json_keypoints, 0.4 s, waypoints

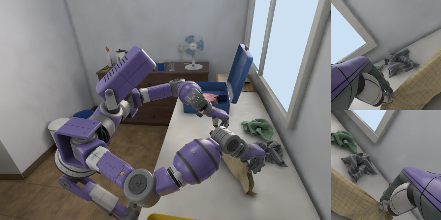R 711 -109 128, 12 8 -99, 86 50 14, 0, tips 17 43 124, 20 56 126, 6 52 126, -13 47 122. L 610 106 127, 10 3 -99, -96 -26 -11, 0, tips 15 -39 125, 21 -53 125, 6 -50 125, -13 -47 122. Base. Camera 555 -680 690, -23 84 -49, 97 22 -7
{"right": {"points": [695.7, -118.2, 246.5, 702.0, -114.2, 126.3, 719.1, -104.3, 129.2], "thumb": [17.0, 42.9, 124.2], "index": [20.2, 56.2, 126.3], "middle": [6.0, 51.6, 125.8], "ring": [-12.6, 46.5, 122.0]}, "left": {"points": [597.1, 102.6, 246.2, 600.1, 103.8, 125.8, 619.3, 109.0, 128.0], "thumb": [15.3, -39.2, 125.4], "index": [21.4, -53.0, 125.5], "middle": [5.7, -50.5, 125.4], "ring": [-12.6, -46.6, 121.9]}, "base": [0.0, 0.0, 0.000]}

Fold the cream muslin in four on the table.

{"right": {"points": [667.5, -131.3, 217.2, 673.4, -127.2, 97.0, 690.5, -117.3, 99.9], "thumb": [20.0, 77.5, 104.1], "index": [19.5, 33.0, 114.8], "middle": [4.9, 40.4, 120.0]}, "left": {"points": [568.8, 90.1, 217.3, 571.5, 91.3, 96.9, 590.7, 96.4, 99.1], "thumb": [20.0, -78.1, 104.4], "index": [19.1, -32.4, 115.5], "middle": [4.8, -39.6, 118.9]}, "base": [0.1, 0.0, 0.000]}
